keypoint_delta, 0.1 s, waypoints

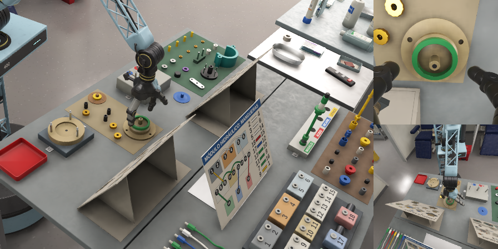R 25 1152 1302, 0 100 -1, 56 0 83, 98, tips 0 -64 177, 30 115 165, 0 57 178, -30 118 162. Base. Camera 1239, 12 67 74, 98 -18 0

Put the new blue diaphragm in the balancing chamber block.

R500500500497501496502501503t500500499i500510492m500501500r500506495 B500500500
